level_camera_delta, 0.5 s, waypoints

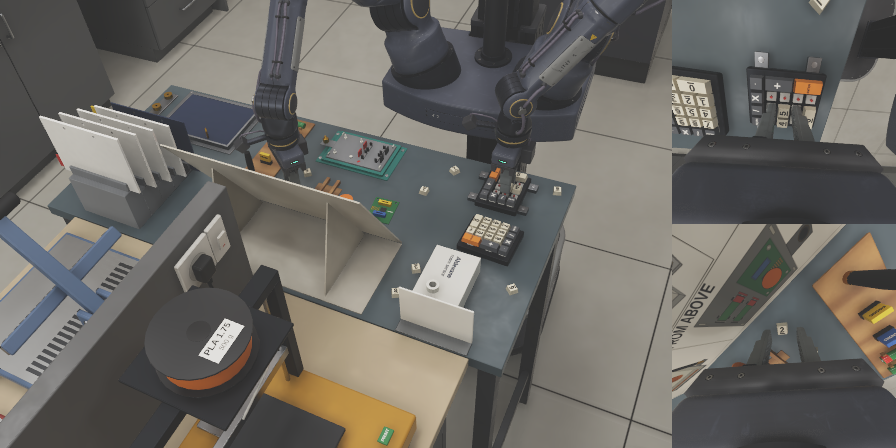R -211 1070 1132, 0 100 0, -40 0 92, 36. L 249 1068 1081, 0 100 0, 46 0 89, 23. Camera 1106, -8 73 68, 99 11 0

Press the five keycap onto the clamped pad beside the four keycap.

L502489500
